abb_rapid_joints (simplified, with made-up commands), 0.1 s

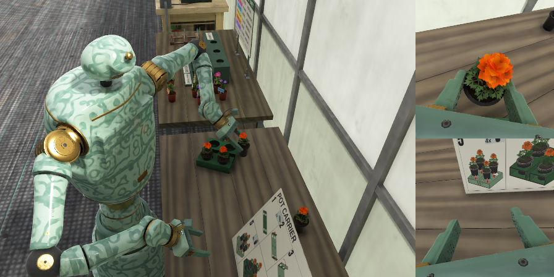R joints 48 54 -70 118 49 -43 -144, 475 -129 906, 53 54 -65, 71 -70 0, 74. L joints -17 93 -23 133 3 -51 -66, 402 385 922, 78 1 -63, 1 -100 -1, 54. Torso joints 354. Base. Camera 804 -736 1919, -35 69 -63, 89 46 1
T_ROB_R: MoveAbsJ [48.0,54.0,-70.5,117.5,48.8,-43.0,-143.5], v10, fine, tool0;
T_ROB_R: g_MoveTo 73.6;
T_ROB_L: MoveAbsJ [-17.4,92.6,-22.7,133.4,2.6,-51.3,-66.5], v10, fine, tool0;
T_ROB_L: g_MoveTo 53.8;
Set_torso [353.9];
Set_base [0.0,0.0,0.0];

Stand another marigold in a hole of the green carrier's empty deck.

T_ROB_R: MoveAbsJ [48.0,54.0,-70.4,117.8,48.7,-43.3,-143.3], v20, fine, tool0;
T_ROB_L: MoveAbsJ [-13.8,105.3,-40.1,135.4,-17.3,-52.1,-41.1], v800, fine, tool0;
T_ROB_L: g_MoveTo 51.4;
Set_base [0.1,-0.1,0.0];
